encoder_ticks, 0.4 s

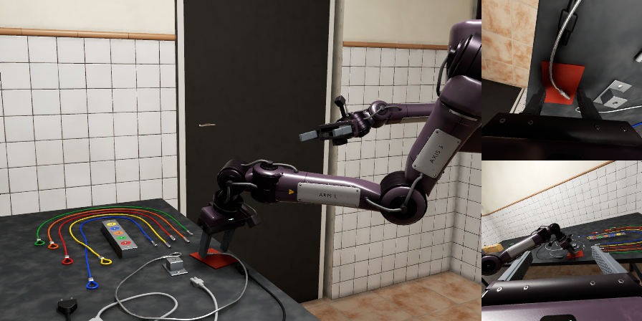R joints -6 64 -7 116 -28 34 -118, 469 -147 275, 36 93 -7, 91 -36 -21, 110. L joints 22 -8 13 77 -2 -79 -34, 626 217 29, 33 -15 -93, 42 91 1, 56. Torso joints 791. Camera 115 1223 462, 40 -90 -19, -91 -40 1
1976,2776,1965,3364,1732,2437,707,110,2294,1960,2194,2926,2023,1150,1664,56,791

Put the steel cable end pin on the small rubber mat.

1976,2776,1965,3364,1732,2437,707,110,2164,1951,2149,3162,2035,1165,1685,56,791
